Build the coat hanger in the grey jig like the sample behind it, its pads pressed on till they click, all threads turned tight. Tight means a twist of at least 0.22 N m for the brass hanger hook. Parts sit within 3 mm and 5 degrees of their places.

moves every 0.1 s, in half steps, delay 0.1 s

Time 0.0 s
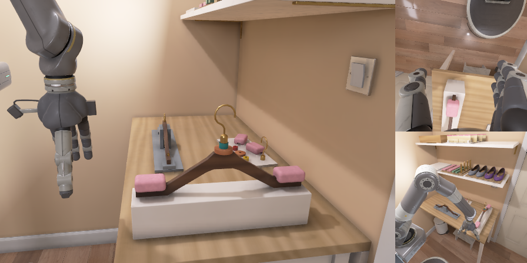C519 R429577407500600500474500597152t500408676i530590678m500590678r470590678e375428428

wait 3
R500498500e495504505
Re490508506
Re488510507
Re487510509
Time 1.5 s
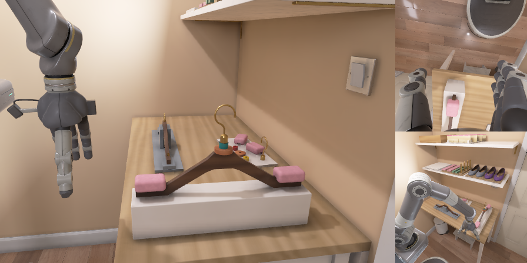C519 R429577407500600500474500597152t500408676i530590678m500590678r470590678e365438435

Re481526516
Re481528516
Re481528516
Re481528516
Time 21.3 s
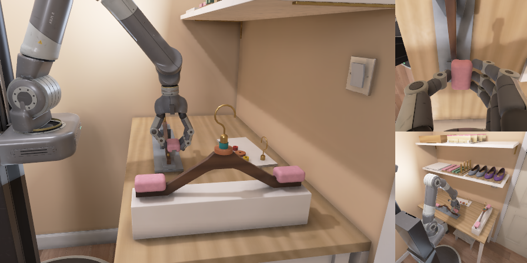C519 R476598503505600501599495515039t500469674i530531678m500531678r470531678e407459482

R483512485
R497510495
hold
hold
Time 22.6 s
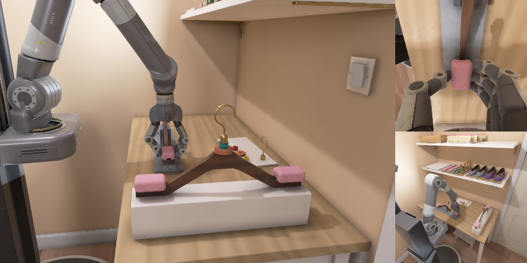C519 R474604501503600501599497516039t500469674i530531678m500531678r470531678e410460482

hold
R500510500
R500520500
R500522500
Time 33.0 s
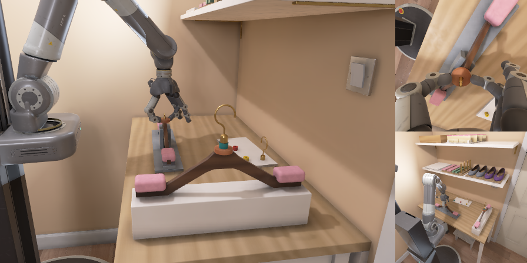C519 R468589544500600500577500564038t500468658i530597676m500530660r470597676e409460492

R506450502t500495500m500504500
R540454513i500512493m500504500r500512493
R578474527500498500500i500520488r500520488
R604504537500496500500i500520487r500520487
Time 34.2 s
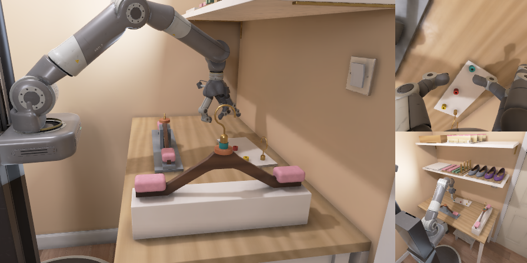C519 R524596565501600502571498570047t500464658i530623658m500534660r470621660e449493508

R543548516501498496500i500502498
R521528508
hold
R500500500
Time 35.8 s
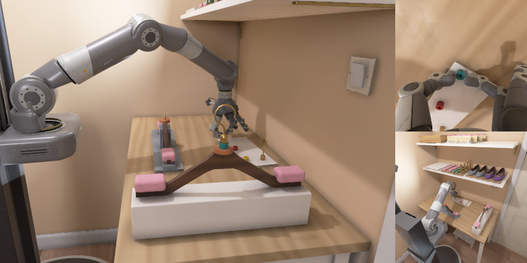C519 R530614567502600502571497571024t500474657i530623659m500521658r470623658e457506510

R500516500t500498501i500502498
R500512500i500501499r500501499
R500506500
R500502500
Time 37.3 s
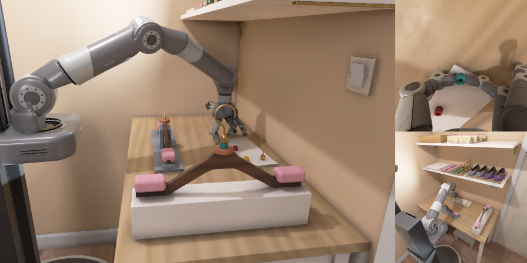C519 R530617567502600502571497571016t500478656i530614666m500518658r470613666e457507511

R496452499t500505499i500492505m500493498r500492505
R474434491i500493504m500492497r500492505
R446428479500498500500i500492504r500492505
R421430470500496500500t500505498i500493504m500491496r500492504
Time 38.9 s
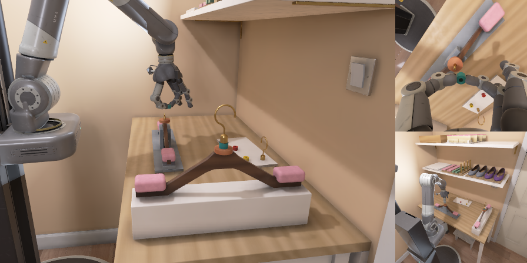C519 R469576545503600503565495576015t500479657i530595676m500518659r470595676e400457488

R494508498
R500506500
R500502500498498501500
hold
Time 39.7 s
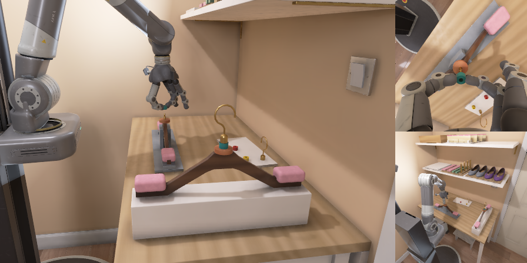C519 R467577544502600503565497576015t500479657i530595676m500518659r470595676e400457488

R500524500
R501526498
R501522498
R500522500
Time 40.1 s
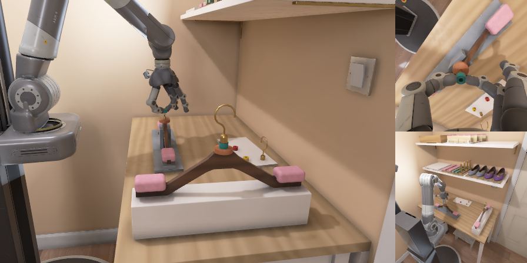C519 R468581544502600502565497576015t500479657i530595676m500518659r470595676e403458489

R500526500
R500524500
R500516500
R500508500
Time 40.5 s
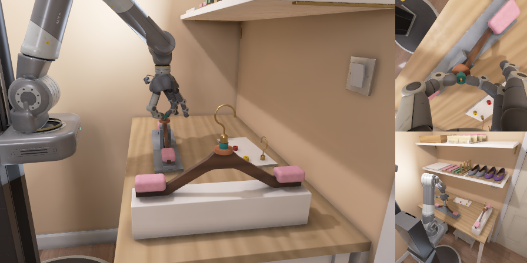C519 R468587544502600502565497576015t500479657i530595676m500518659r470595676e406459490

hold
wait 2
R500498500t500503499m500495498
Rt500501500m500499500
R500496500t500498500m500501500
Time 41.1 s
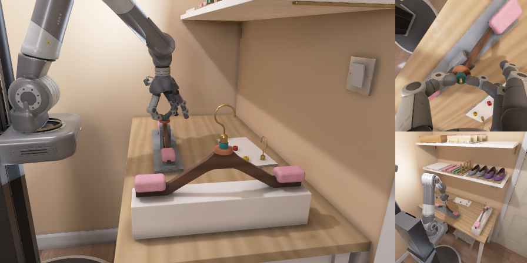C519 R468587544502600503565497576015t500479657i530595676m500518659r470595676e406459490

R502492501t500497500m500502500
R507476498t500496499m500503499
R521466491500496500500t500494500i500509496m500505500r500509496
R558486476500490500500i500517491r500519490
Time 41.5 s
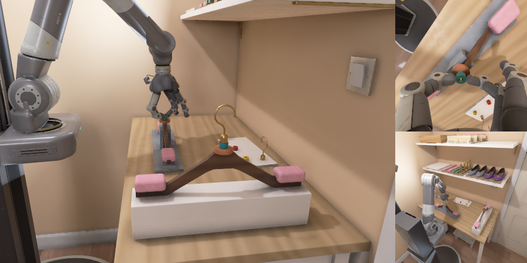C519 R469583544502600503565496576021t500476657i530595676m500521659r470595676e405459489

R595518464500482500500i500519489r500520489
R613538456499474502500i500515490m500502501r500515490e593538484
R616540455500470500500i500512491r500509493
R616540455501468498500i500511491r500505496
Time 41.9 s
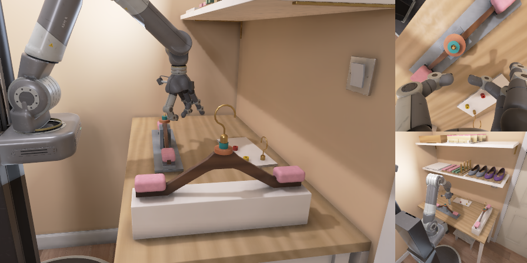C519 R490587536501600503551497586029t500472657i530615665m500525660r470615665e423466486

R615542457501466498500r500506495
R616544455501464498500
R614542454501466498500i500502498r500505496
R615542457501470498500t500501500r500505496
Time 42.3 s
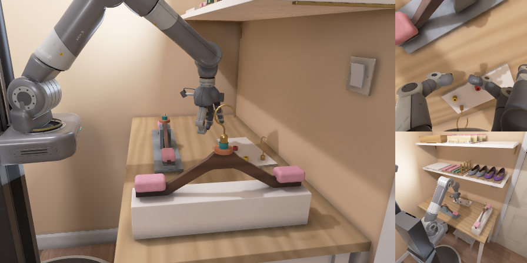C519 R515597526500600503527497596030t500472658i530624658m500525660r470618662e442480482

R615544459501472498500
R610544461501478498500r500503497
R600540467501488496500r500503497
R582528481499494496500
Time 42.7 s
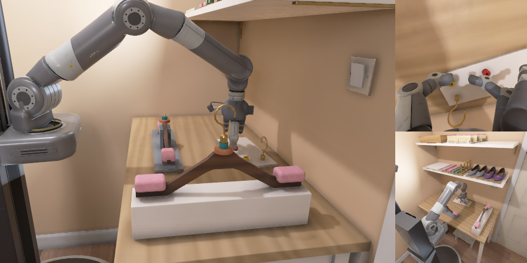C519 R540606517499600504509496600029t500472658i530624657m500525660r470622660e458499480

R564518493499498498500r500504496
R537508500
hold
Rr500503497
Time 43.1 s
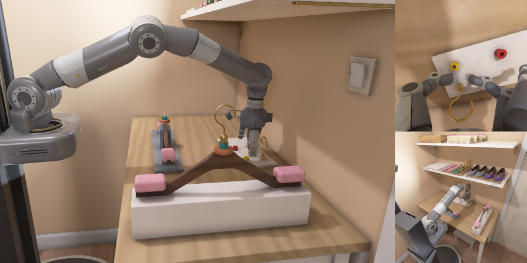C519 R551610515499600503507497600029t500472658i530624657m500525660r470622660e463508482

hold
hold
hold
R516508500r500503497
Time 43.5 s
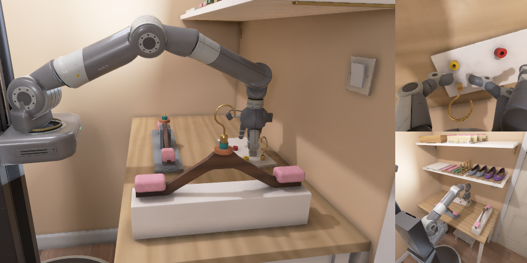C519 R551610515500600503507497600029t500472658i530624657m500525660r470621660e463508482

R534520499
R542524497
R542518497r500503497
R534516499
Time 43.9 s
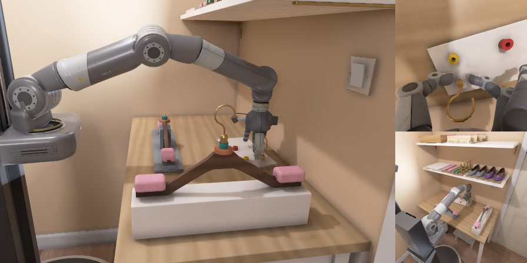C519 R558613515500600503507497600029t500472658i530624657m500525660r470620661e468519486

R523518500r500503497
R513512499r500503497
Rr500503497
R500498500r500503497
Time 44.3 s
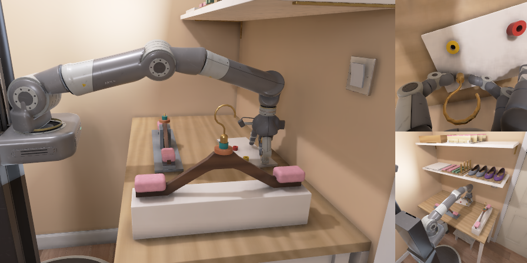C519 R563616515500600503507497600029t500472658i530624657m500525660r470617663e470525487

hold
Rt500504500m500496500r500508493
R500500500t500508500m500493500
R500502500t500502499i500499501m500496498r500507494
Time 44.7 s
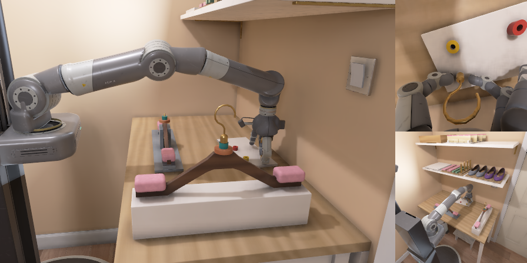C519 R563616515500600503507497600026t500474658i530624657m500524660r470618663e469525487

Rt500501500i500501500m500497500r500506495
Rt500502500m500495500
Rm500496501
Rt500504500m500495500
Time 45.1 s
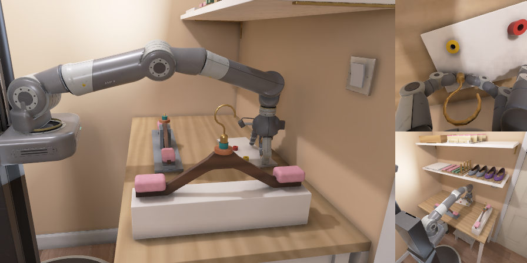C519 R563616515500600503507497600018t500477658i530625657m500518660r470623659e470525487

Rt500504500m500499500
Rt500502499i500500499m500496498
Rt500504497i500497503m500491495r500497503
R500498500t500507495i500493506m500486492r500493506
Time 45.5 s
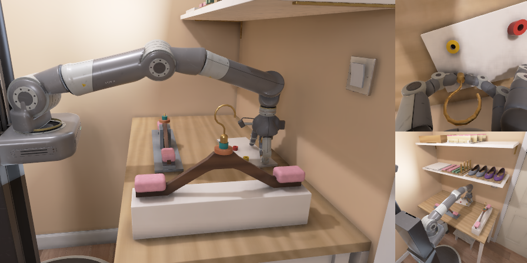C519 R563616515500600503507497600014t500479658i530622659m500517660r470624658e470525487

R500488500i500492507r500490508
R498474501t500508497i500491507m500487494r500491507
R489460503500504500500i500492506r500492506
R475452508500508500500i500495503m500487494r500492505
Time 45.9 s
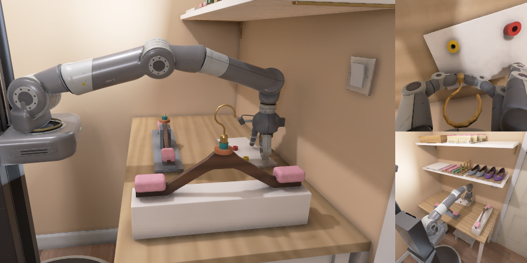C519 R562613515500600503508497600011t500480657i530612667m500515659r470614666e469523487

R450454515500514500500i500497502r500492505
R428460522500520500500
R412462526500528500500r500493504
R398458530499538502500e436398491
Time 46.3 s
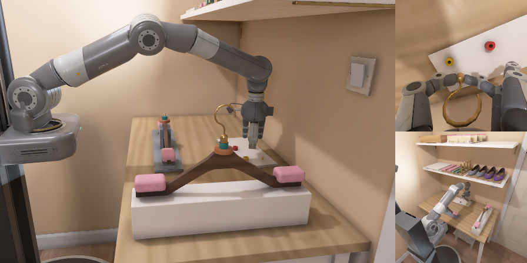C519 R547602519502600503524496597011t500480657i530606672m500515659r470605672e459500484

R387454536499546502500
R382452536501550502500r500496502
R382454536501554502500
R382456536499556502500
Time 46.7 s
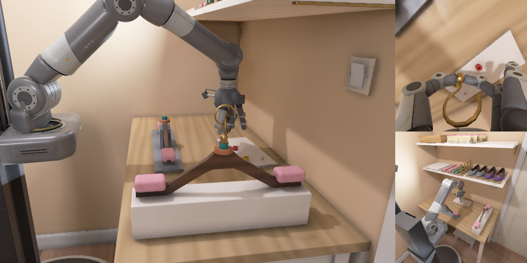C519 R522592527503600503558496581011t500480657i530606672m500515659r470600674e441479486

R382456538499556504500r500497501
R382456538499554504500
R382458536499552502500
R384458537501548502500i500502499r500498501
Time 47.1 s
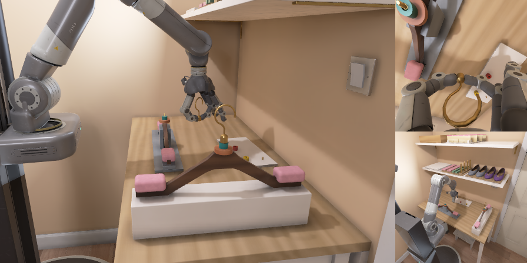C519 R496583535504600501586496550011t500480657i530606672m500515659r470596676e420465490

R388460538501542504500
R398466532499534504500
R414476528499524502500
R436488522499516502500
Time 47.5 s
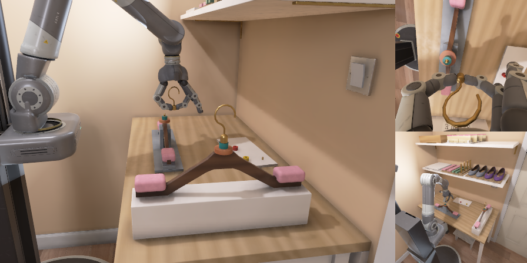C519 R473575542504600501597496526011t500480657i530607671m500515659r470595676e401458490

R459498514
R481506507501502502500
R497510503
R502510501499500502500
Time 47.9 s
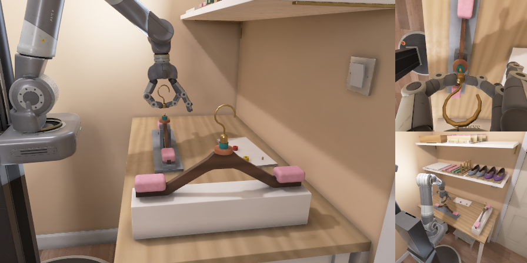C519 R468576544503600501597496522011t500480657i530608671m500515659r470595676e399457490

R502506501
R500502500
hold
hold
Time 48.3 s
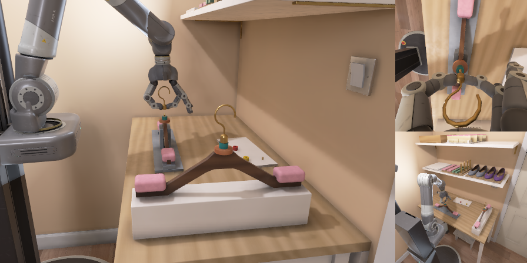C519 R468577544503600501597497522011t500480657i530608671m500515659r470595676e400457491

R501510498
R501520498500502500500
R500522500
R500518500
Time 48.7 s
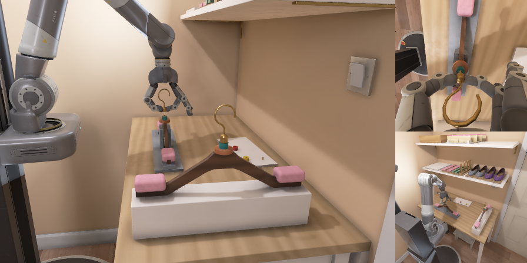C519 R468580544503600500598497521011t500480657i530608671m500515659r470595676e401458491

R500514500
R500512500
R500508500
hold
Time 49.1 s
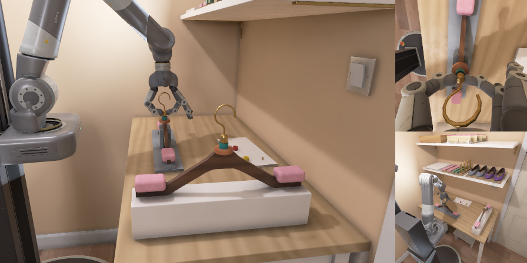C519 R468583544503600500598497521011t500480657i530608671m500515659r470595676e403458492

hold
R500502500t500504498m500493497
Rt500500499m500499500
Rt500498500m500501500
R500494500500494500500t500497500m500502500
R498474499499464502500t500496500m500503500
R496454501499434504500t500492501i500505497m500509499r500508496
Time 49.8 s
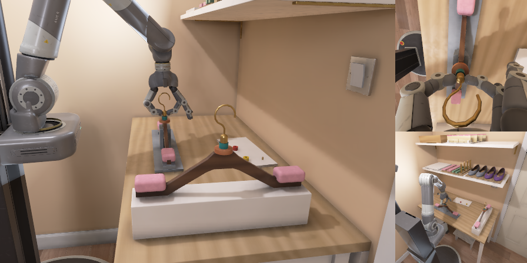C519 R468582544503600501596497527016t500478657i530608671m500517660r470595676e402458491

R498446499499422504500t500485501i500509494m500518500r500517491
R500450500497418503500t500484508m500524512r500523486
R502458501498418501500t500471518m500522517r500519487
R501466502500418500500t500473517i500508493m500523516
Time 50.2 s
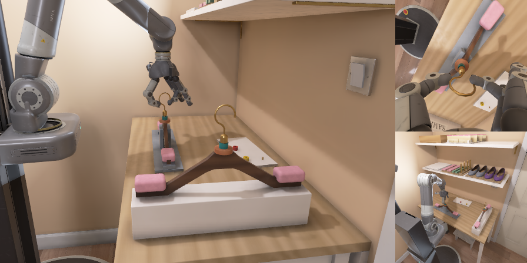C519 R467571544500600500564500577050t500464661i530615665m500537666r470613666e398457489

R501480504500420500500t500482511i500509492r500508493
R501494513499420502500t500494503
R498502524498418501500r500504497
R487502534500424500500t500502499
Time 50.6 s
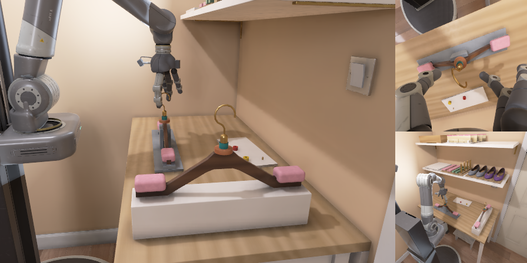C519 R467567546500600500507500600090t500441677i530623658m500555678r470623658e399457489

R464498532500454500500t500501499m500501500
R448498530
R456500540
R471500552
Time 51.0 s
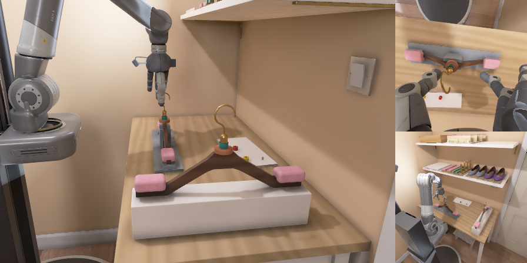C519 R459567553500600500478500598090t500441676i530624657m500555678r470625657e397457490

R499502556t500502500
R525500552
R547500533
R557500511t500503500
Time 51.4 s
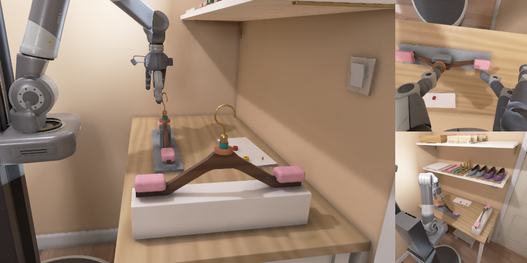C519 R459567564500600499479500598091t500441676i530624657m500555678r470625657e403459494

R554500484
R545500458
R520500443
R493500440t500498501
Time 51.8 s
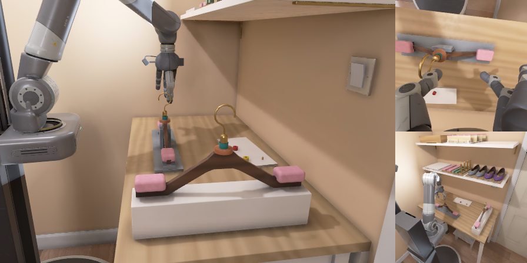C519 R471567560499600500479500598087t500445676i530624657m500555678r470625657e408460493

R469500454
R456500471t500497500
R466500487500500500500t500498500
hold
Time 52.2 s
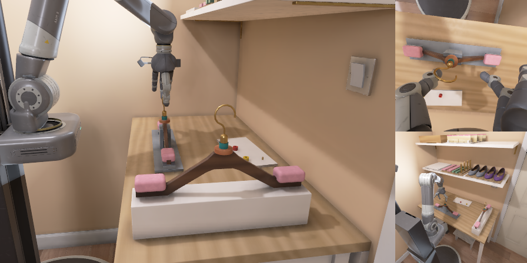C519 R465568552500600500478500598089t500443676i530624657m500555678r470625657e399457490

hold
R499500502
hold
hold
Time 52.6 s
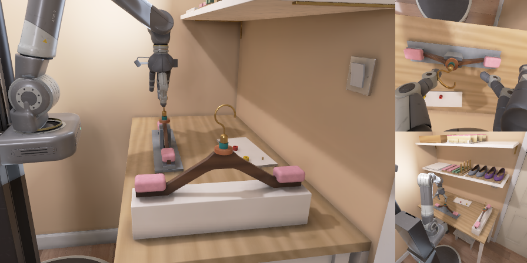C519 R464568551500600500478500598090t500442676i530624657m500555678r470625657e399457490

R477500510
R456500523
R462498541
R485500554t500502499
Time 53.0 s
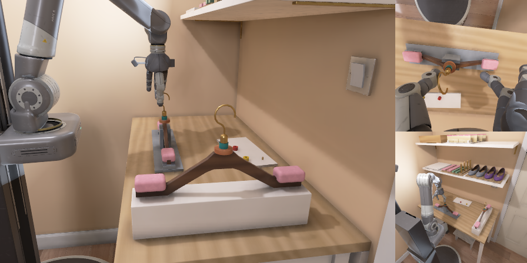C519 R458567555500600500478500598091t500440676i530624657m500555678r470625657e397457490

R514502554
R537500545t500503499e556518515
R552500522t500503500
R559500495
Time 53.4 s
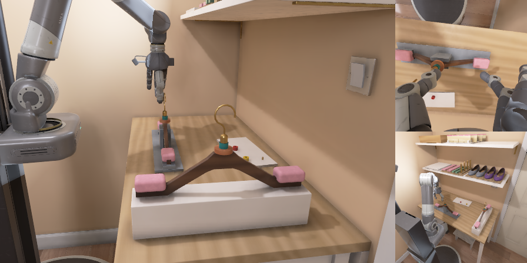C519 R462567566500600500479500598090t500442675i530624657m500555678r470625657e408460494

R550500470
R533500449
R506500439
R480500445t500498500
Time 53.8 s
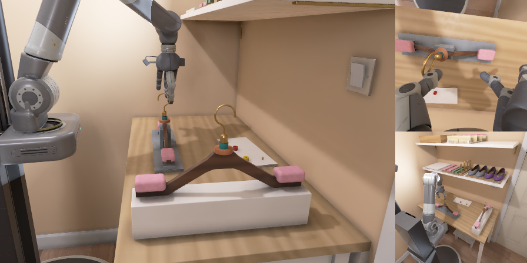C519 R471567558500600500479500598087t500445676i530624657m500555678r470625657e408460491

R458500464t500497500
R445500483
R445500510t500497500
R453498535
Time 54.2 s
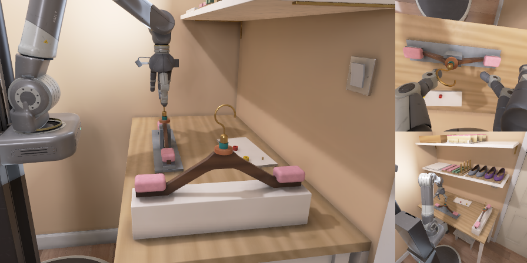C519 R462568552500600500478500598090t500442676i530624657m500555678r470625657e397457489

R476500551
R499500558
R528500551t500502501
R549500534t500503501
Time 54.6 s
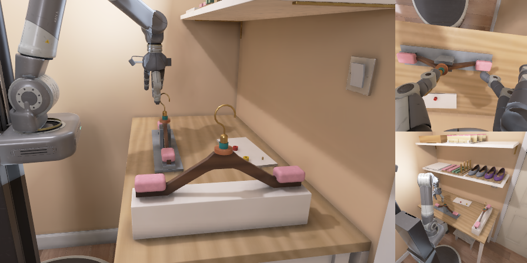C519 R458567563500600500479500598092t500440676i530624657m500555678r470625657e404459493

R556500507
R555500482t500502500
R541500457t500501500
R522500444
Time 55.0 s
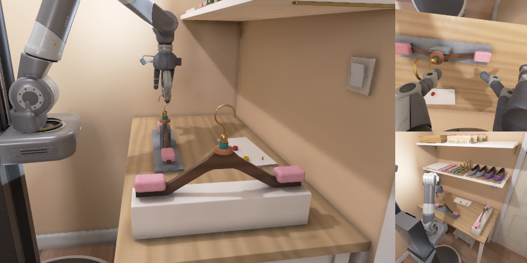C519 R469567563500600500479500598088t500444676i530624657m500555678r470625657e410461493

R491500442t500499500
R466500451t500498500
R449500474
R443500497t500498499
